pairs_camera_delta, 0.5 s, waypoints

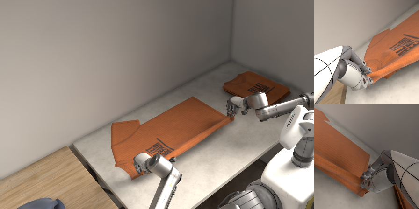R 410 52 1758, -8 65 75, -62 -63 48, 0, tips 17 41 135, 26 54 136, 6 56 136, -11 51 132. L -62 306 1482, -9 65 75, 62 63 -47, 0, tips 17 -39 135, 26 -54 136, 6 -55 136, -11 -52 132. Base. Camera 1195, -8 -80 -60

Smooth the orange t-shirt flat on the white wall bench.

R: position x=+31 y=+42 z=-14 rotation rx=+2.9 ry=-1.5 rz=+1.6 thumb thumb_x=+6 thumb_y=+42 thumb_z=-23 index index_x=-8 index_y=-24 index_z=-12 middle middle_x=-1 middle_y=-13 middle_z=-7 ring ring_x=+0 ring_y=+1 ring_z=+0 | L: position x=+31 y=+43 z=-15 rotation rx=+2.7 ry=-1.4 rz=+1.5 thumb thumb_x=+6 thumb_y=-41 thumb_z=-22 index index_x=-7 index_y=+25 index_z=-13 middle middle_x=+0 middle_y=+14 middle_z=-7 ring ring_x=+0 ring_y=+0 ring_z=+0 | base forward=+0 left=+0 turn_left=+0.0
